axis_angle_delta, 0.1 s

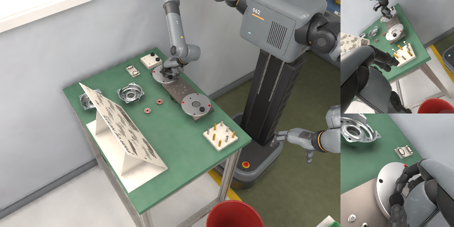R 394 -318 60, 0 0 -100, 28 -96 0, 9, tips 16 27 108, 25 62 109, 6 44 71, -13 40 63. L 449 381 242, 0 0 -100, 0 100 0, 96, tips 17 13 122, 29 -106 123, 6 -107 125, -18 -107 121. Base. Camera 1110 502 1124, -41 -47 -78, -74 68 -3

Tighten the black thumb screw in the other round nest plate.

right position: -0.1 0.2 0.0; rotation: 0.01 0.01 -1.00 27.7; gripper: 0.0; thumb: 0.3 1.4 -0.5; index: -0.1 -1.5 -0.9; middle: 0.0 0.0 -0.3; ring: 0.0 0.0 -0.3
left position: 0.0 0.0 0.0
base: 0.0 0.0 0.0
